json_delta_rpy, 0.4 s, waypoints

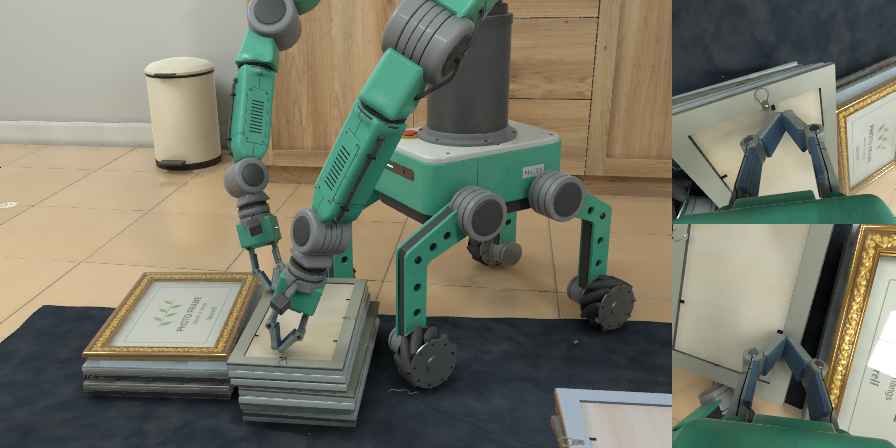R 412 -66 142, -3 42 -91, 82 -51 -26, 0. L 488 160 145, 29 -20 -93, 76 -54 36, 0. Base. Camera 881 1209 774, -41 -84 -35, -90 44 -3

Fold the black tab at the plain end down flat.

{"right": {"position": {"x": -1.7, "y": -1.1, "z": -6.0}, "rotation": {"roll": -0.1, "pitch": -0.1, "yaw": 0.0}}, "left": {"position": {"x": -40.9, "y": -54.9, "z": 20.7}, "rotation": {"roll": -0.2, "pitch": 0.0, "yaw": 0.0}}, "base": {"forward": 0.3, "left": 0.1, "turn_left": 0.0}}
